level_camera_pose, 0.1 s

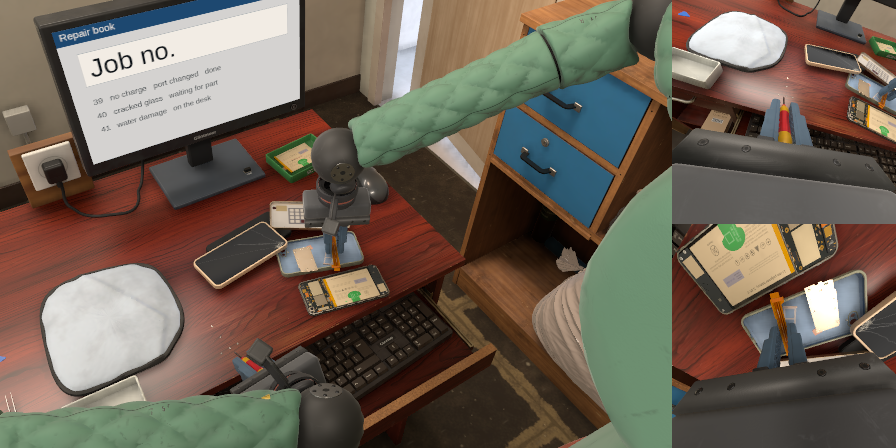R 29 805 740, 0 100 0, -99 0 -11, 11. L -97 754 463, -53 50 68, 79 0 61, 13. Base. Camera 824, 3 71 70, 100 -4 0
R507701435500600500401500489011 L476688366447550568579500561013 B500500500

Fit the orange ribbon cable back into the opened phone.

R507700435500600500401500490009 L476688366447550568579500561000
